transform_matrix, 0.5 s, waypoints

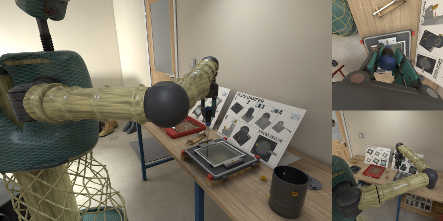R 760 -28 237, 0 0 -100, 100 -6 0, 31. Base. Camera 518 -896 568, 3 94 -33, 100 -6 -6
matrix: 0.061 0.998 -0.001 0.760 0.998 -0.061 0.003 -0.028 0.003 -0.002 -1.000 0.237; gripper: 0.031
base: 0.000 0.000 0.000

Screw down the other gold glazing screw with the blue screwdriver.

matrix: 0.059 0.998 -0.004 0.760 0.998 -0.059 0.002 -0.028 0.001 -0.004 -1.000 0.231; gripper: 0.022
